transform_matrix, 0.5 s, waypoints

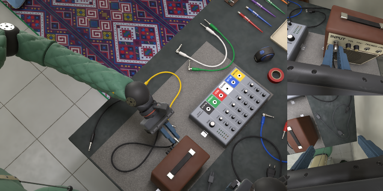R 572 -468 1102, 0 0 -100, 0 -100 0, 110. L 625 -174 896, 0 -86 -50, -100 0 0, 12. Camera 304 -315 2224, 26 23 -94, 69 -73 1
right matrix: 1.000 0.000 -0.002 0.572 0.000 -1.000 0.002 -0.468 -0.002 -0.002 -1.000 1.102; gripper: 0.110
left matrix: 0.003 -1.000 -0.003 0.625 -0.503 0.001 -0.864 -0.174 0.864 0.004 -0.503 0.896; gripper: 0.012

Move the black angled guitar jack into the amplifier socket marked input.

right matrix: 1.000 -0.001 -0.001 0.571 -0.001 -1.000 0.002 -0.471 -0.001 -0.002 -1.000 1.101
left matrix: 0.003 -1.000 -0.001 0.625 -0.502 -0.001 -0.865 -0.179 0.865 0.003 -0.502 0.895; gripper: 0.000
